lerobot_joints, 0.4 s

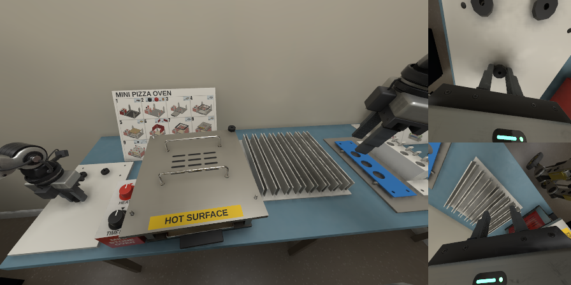R joints 117 89 -91 122 -79 107 -20, 318 -380 1132, 9 0 -100, -81 58 -7, 43. L joints 81 70 -103 90 -94 68 -165, 423 420 879, 0 1 -100, -10 -100 -1, 27. Torso joints 466. Base. Head -8 42. Camera 123 -12 1346, 74 -10 -67, -14 -99 0
{"right_j1.pos": 117.0, "right_j2.pos": 89.0, "right_j3.pos": -91.4, "right_j4.pos": 122.1, "right_j5.pos": -78.5, "right_j6.pos": 107.2, "right_j7.pos": -20.0, "right_grip.pos": 39, "left_j1.pos": 80.6, "left_j2.pos": 70.1, "left_j3.pos": -103.1, "left_j4.pos": 90.0, "left_j5.pos": -93.6, "left_j6.pos": 68.4, "left_j7.pos": -164.6, "left_grip.pos": 24, "t1.pos": 466.2, "forward.pos": 0.0, "left.pos": 0.0, "turn_left.pos": 0.0, "pan.pos": -8.0, "tilt.pos": 42.0}

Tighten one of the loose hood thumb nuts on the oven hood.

{"right_j1.pos": 116.8, "right_j2.pos": 88.4, "right_j3.pos": -91.5, "right_j4.pos": 122.0, "right_j5.pos": -78.5, "right_j6.pos": 106.8, "right_j7.pos": -20.8, "right_grip.pos": 39, "left_j1.pos": 80.9, "left_j2.pos": 70.3, "left_j3.pos": -102.9, "left_j4.pos": 90.3, "left_j5.pos": -93.7, "left_j6.pos": 68.7, "left_j7.pos": -164.5, "left_grip.pos": 0, "t1.pos": 466.3, "forward.pos": -0.1, "left.pos": 0.0, "turn_left.pos": 0.0, "pan.pos": -7.9, "tilt.pos": 41.8}
